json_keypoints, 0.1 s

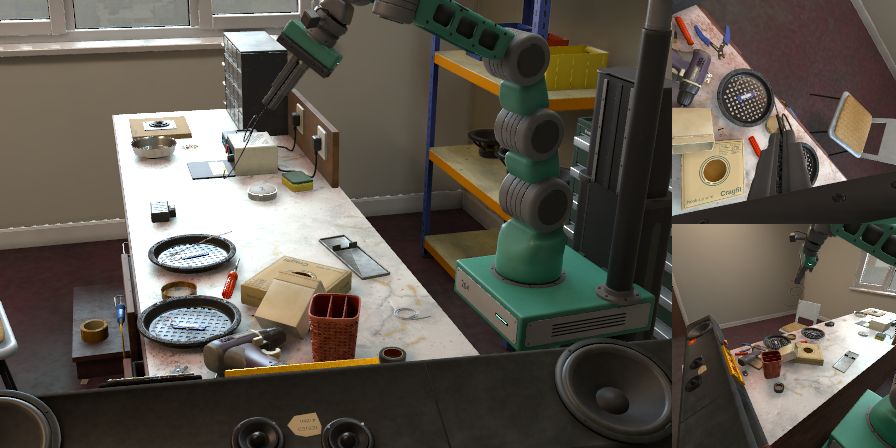R 616 -45 452, 56 -17 -81, 67 -47 57, 2. Camera 1007 1463 830, -30 -88 -37, -95 32 1
{"arm": {"points": [548.4, -24.2, 549.4, 608.6, -39.7, 446.1, 623.2, -49.9, 458.4]}}

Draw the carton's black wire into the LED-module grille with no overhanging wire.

{"arm": {"points": [562.7, -23.5, 531.0, 621.0, -38.0, 426.4, 637.7, -49.6, 440.2]}}
